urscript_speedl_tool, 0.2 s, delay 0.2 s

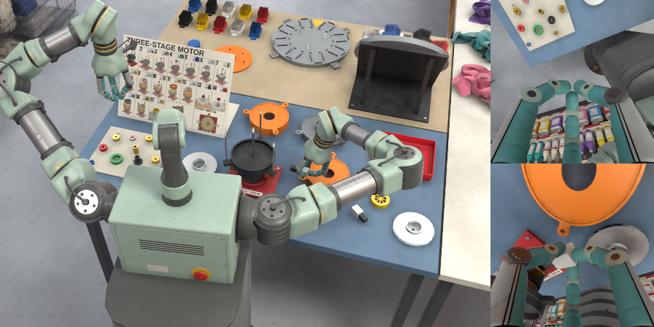R 197 1321 1183, -20 98 8, 0 8 -100, 14, tips 0 -18 145, 6 4 141, -16 11 145. L -358 993 1176, 0 100 0, 99 0 -13, 5, tips 0 11 147, 9 -5 146, -9 -5 146. Base. Camera 2211, 0 74 68, 100 0 0

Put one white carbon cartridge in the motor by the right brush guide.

speedl(in_tool([-0.001, 0.002, 0.027, 0.02, -0.01, -0.03]), a=5) # right
rq_move(255) # right
set_thumb([0.000, -0.023, 0.019]) # right
set_index([0.032, 0.020, 0.028]) # right
set_middle([-0.031, 0.009, 0.027]) # right
speedl(in_tool([0.000, 0.000, 0.000, 0.00, 0.00, 0.00]), a=5) # left
rq_move(246) # left
set_thumb([0.000, 0.000, 0.000]) # left
set_index([0.000, 0.000, 0.000]) # left
set_middle([0.000, 0.000, 0.000]) # left
set_base([0.000, 0.000, 0.00])
